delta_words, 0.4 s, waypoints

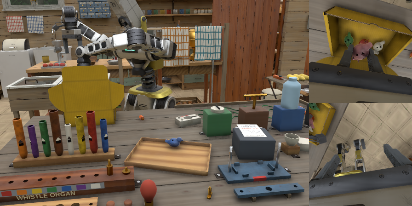R -453 154 1458, 0 100 0, -81 0 58, 110. L -347 342 1242, 3 97 -26, 99 0 11, 35. Base. Camera 469, -1 30 95, 100 2 0

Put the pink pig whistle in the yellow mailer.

R right 0 L left 8 down 5 near 4 tipaway 0 close 5 B500500500
